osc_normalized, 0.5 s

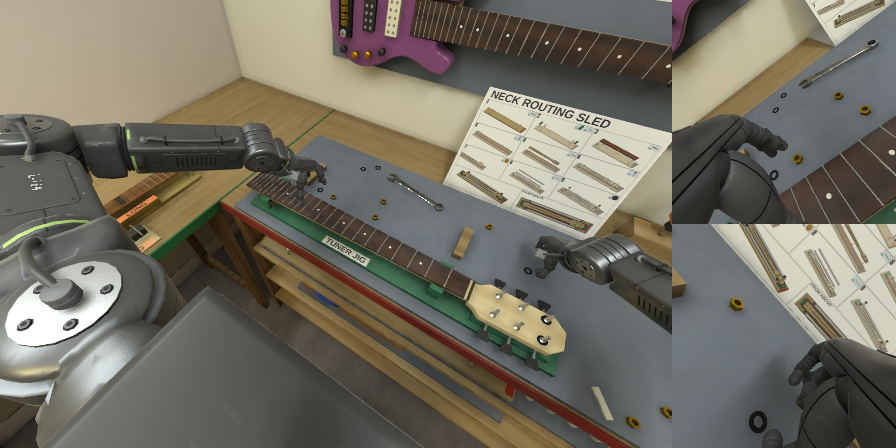R 652 -184 47, -1 1 -100, 99 15 -1, 28, tips 13 11 90, 13 68 91, 5 37 62, -8 34 55, -18 33 50. L 484 359 135, 0 -14 -99, -100 2 0, 81, tips 12 8 104, 20 -84 106, 5 -87 105, -9 -34 55, -18 -33 50. Base. Head 33 52. Camera 118 43 617, 51 34 -79, 55 -84 0

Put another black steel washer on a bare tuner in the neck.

[0.002, 0.001, -0.016, 0.000, 0.000, 0.000, 0.29, 0.000, 0.000, 0.000, 0.000, 0.000, 0.000, 0.000, 0.000, 0.000, 0.000, 0.000, 0.000, 0.000, 0.000, 0.000, -0.002, -0.003, 0.002, 0.000, 0.000, 0.000, -1.00, 0.000, 0.000, 0.000, 0.000, 0.000, 0.000, 0.000, 0.000, 0.000, 0.000, 0.000, 0.000, 0.000, 0.000, 0.000, 0.000, 0.000, 0.000, 0.000, 0.000]
